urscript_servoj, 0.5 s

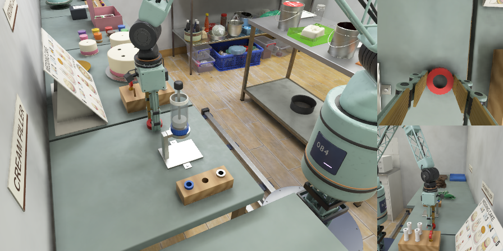R joints 30 43 110 0 26 -25, 660 -371 27, 0 0 -100, -9 -100 0, 58. Torso joints 145. Camera 870 420 652, -32 -71 -63, -91 41 1
servoj([0.5309, 0.7554, 1.9210, -0.0024, 0.4603, -0.4376])
rq_move(171)
set_torso([0.145])

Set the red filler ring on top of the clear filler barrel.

servoj([0.5180, 0.6607, 1.9241, -0.0021, 0.5517, -0.4249])
rq_move(185)
